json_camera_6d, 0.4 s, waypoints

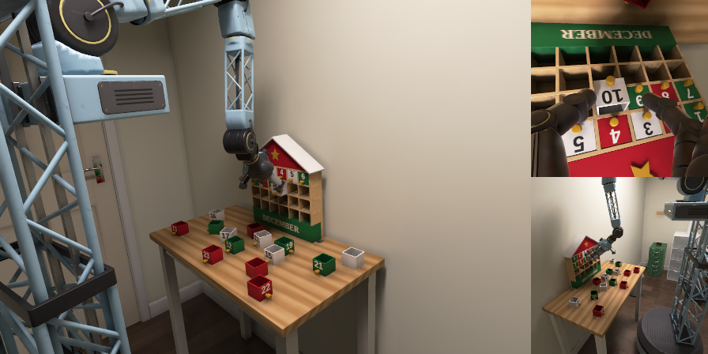R 18 30 1249, 36 52 78, -75 -33 57, 60, tips 0 -43 176, 30 124 158, 0 40 178, -30 123 159. Camera 562, -7 -97 -25
{"arm": {"position": [0.018, 0.030, 1.249], "rotation": [-0.551, 0.790, -0.269, -0.752, -0.331, 0.570], "gripper": 0.060, "thumb": [0.000, -0.043, 0.176], "index": [0.030, 0.124, 0.158], "middle": [0.000, 0.040, 0.178], "ring": [-0.030, 0.123, 0.159]}}

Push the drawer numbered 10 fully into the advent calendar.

{"arm": {"position": [-0.001, 0.021, 1.278], "rotation": [-0.556, 0.788, -0.264, -0.752, -0.342, 0.564], "gripper": 0.061, "thumb": [0.000, -0.043, 0.176], "index": [0.030, 0.125, 0.157], "middle": [0.000, 0.041, 0.178], "ring": [-0.030, 0.125, 0.157]}}
